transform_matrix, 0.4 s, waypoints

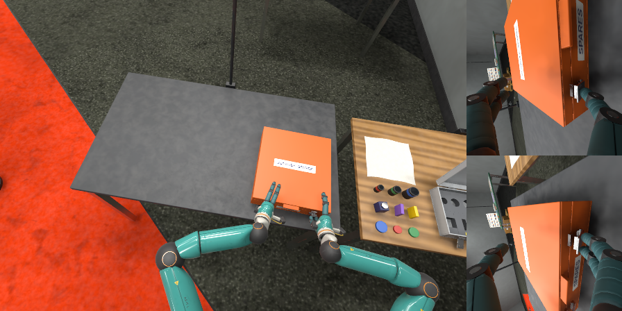R 628 -106 126, 82 -2 -57, -57 1 -82, 115, tips 0 -67 145, 12 66 147, -12 66 146. L 634 104 129, 79 -22 -57, -55 15 -82, 115, tips 0 67 146, 12 -65 147, -12 -65 147. Base. Camera 285 253 1124, 46 4 -89, 18 -98 5
right matrix: -0.026 -0.568 0.823 0.628 -1.000 0.014 -0.022 -0.106 0.001 -0.823 -0.568 0.126; gripper: 0.115; thumb: 0.000 -0.067 0.145; index: 0.012 0.066 0.147; middle: -0.012 0.066 0.146
left matrix: -0.265 -0.551 0.791 0.634 -0.964 0.149 -0.220 0.104 0.003 -0.821 -0.571 0.129; gripper: 0.115; thumb: 0.000 0.067 0.146; index: 0.012 -0.065 0.147; middle: -0.012 -0.065 0.147
base: 0.000 0.000 0.000

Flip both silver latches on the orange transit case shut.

right matrix: -0.026 -0.568 0.823 0.629 -1.000 0.014 -0.022 -0.106 0.001 -0.823 -0.568 0.125; index: 0.012 0.065 0.146; middle: -0.012 0.065 0.147
left matrix: -0.265 -0.558 0.786 0.637 -0.964 0.151 -0.218 0.104 0.003 -0.816 -0.578 0.131; thumb: 0.000 0.066 0.146; middle: -0.012 -0.066 0.147
